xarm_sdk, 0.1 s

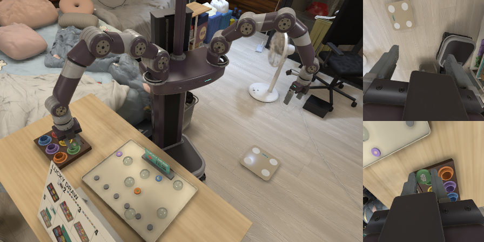R 188 -639 190, 0 0 -100, 15 -99 0, 30. L 398 502 193, 0 0 -100, 0 -100 0, 94. Base. Camera 933 -576 1023, -58 37 -73, 48 87 7
right.set_servo_cartesian([188.4, -639.2, 190.4, -179.8, -0.3, 8.4])
right.set_gripper_position(272)
left.set_servo_cartesian([397.6, 502.5, 193.2, 179.9, 0.1, 0.0])
left.set_gripper_position(850)
base.move(0.0, 0.0, 0.0)

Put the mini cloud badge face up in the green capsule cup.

right.set_servo_cartesian([156.5, -645.6, 163.0, -180.0, -0.2, -0.5])
right.set_gripper_position(4)
left.set_servo_cartesian([397.8, 502.5, 193.1, 179.9, 0.1, 0.0])
